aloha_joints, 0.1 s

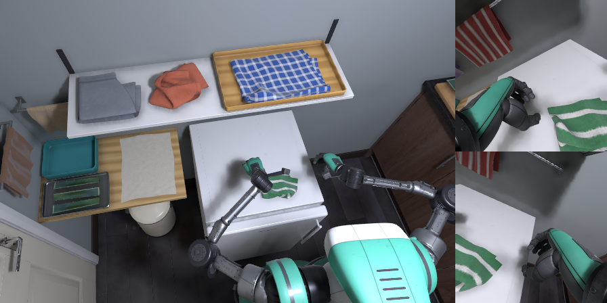R joints 102 59 -95 128 48 -67 90, 504 -112 135, 15 23 -96, 98 -11 13, 35, tips 15 22 124, 21 72 125, 4 72 125, -13 73 122, -27 74 110. L joints 60 49 -49 118 42 -81 63, 540 144 114, 8 -17 -98, -99 -10 -6, 34, tips 15 -22 124, 21 -71 125, 4 -71 125, -12 -72 121, -27 -74 109. Torso joints 235. Base. Camera 19 432 1360, 45 -13 -88, -19 -98 4
[1.051, 0.861, -0.861, 2.055, 0.733, -1.417, 1.098, 0.36, 0.015, -0.022, 0.124, 0.021, -0.071, 0.125, 0.004, -0.071, 0.125, -0.012, -0.072, 0.121, -0.027, -0.074, 0.109, 1.778, 1.023, -1.652, 2.231, 0.838, -1.171, 1.563, 0.37, 0.015, 0.022, 0.124, 0.021, 0.072, 0.125, 0.004, 0.072, 0.125, -0.013, 0.073, 0.122, -0.027, 0.074, 0.110, 0.235, 0.000, 0.000, 0.000]

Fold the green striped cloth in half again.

[1.061, 0.811, -0.901, 2.015, 0.700, -1.402, 1.052, 0.35, 0.015, -0.022, 0.124, 0.021, -0.071, 0.125, 0.004, -0.071, 0.125, -0.012, -0.072, 0.121, -0.027, -0.074, 0.109, 1.773, 1.023, -1.652, 2.227, 0.832, -1.165, 1.566, 0.37, 0.015, 0.022, 0.124, 0.021, 0.072, 0.125, 0.004, 0.072, 0.126, -0.013, 0.072, 0.122, -0.027, 0.074, 0.110, 0.235, 0.000, 0.000, 0.000]
